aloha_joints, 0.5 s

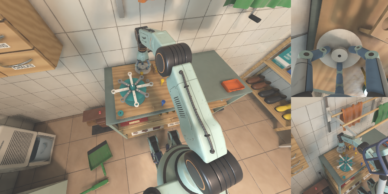R joints -6 49 48 -1 71 -165, 649 65 33, 1 0 -100, -99 15 -1, 55, tips 0 -35 147, 30 18 146, -31 18 147. Torso joints 124. Base. Camera 53 194 596, 48 -12 -87, -25 -97 0
[-0.098, 0.852, 0.838, -0.021, 1.235, -2.886, 0.39, 0.000, -0.035, 0.147, 0.030, 0.018, 0.146, -0.031, 0.018, 0.147, 0.124, 0.000, 0.000, 0.000]

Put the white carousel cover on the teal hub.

[-0.099, 0.852, 0.840, -0.021, 1.232, -2.885, 0.32, 0.000, -0.029, 0.147, 0.026, 0.016, 0.146, -0.026, 0.015, 0.147, 0.124, 0.000, 0.000, 0.000]
